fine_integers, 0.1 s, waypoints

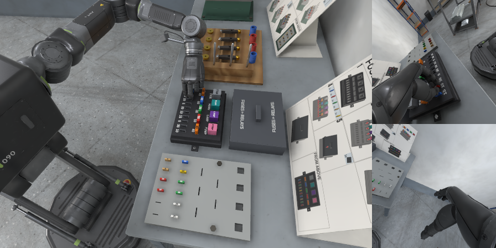R 395 -184 322, 0 0 -100, 100 0 0, 96, tips 15 -12 123, 21 106 124, 4 106 125, -13 107 122, -28 104 102. L 385 437 38, 3 -6 -100, -33 94 -7, 1, tips 14 -37 124, 25 -53 126, 6 -54 124, -10 -42 56, -22 -41 51. Base. Camera 663 -86 655, -30 51 -81, 90 43 -6
39524,-18371,32167,-22205,-22194,25,9600,1493,-1202,12307,2112,10564,12425,394,10632,12533,-1255,10667,12163,-2815,10435,10223,38518,43711,3836,-5155,30745,-1038,123,1396,-3746,12384,2451,-5305,12557,641,-5434,12447,-1007,-4249,5628,-2168,-4148,5136,0,0,0

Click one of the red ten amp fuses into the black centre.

39524,-18371,32167,-22205,-22197,12,9600,1492,-1200,12307,2113,10562,12425,393,10631,12533,-1256,10666,12164,-2815,10434,10224,38734,43260,4836,-5030,30785,-1028,525,1317,-3453,12336,2470,-5488,12474,639,-5625,12384,-951,-4122,5666,-2128,-4146,5126,29,42,-8
